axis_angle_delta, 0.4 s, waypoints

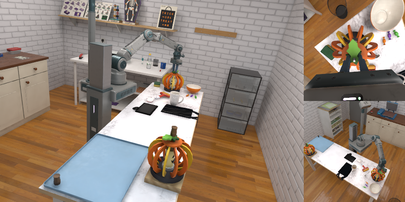R 656 -253 207, 1 0 -100, -27 -96 0, 25. Base. Camera -1349 -1053 738, 83 42 -38, 49 -87 11

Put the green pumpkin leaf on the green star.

position: 0.0 0.0 0.0; gripper: 4.2
base: 0.0 0.0 0.0
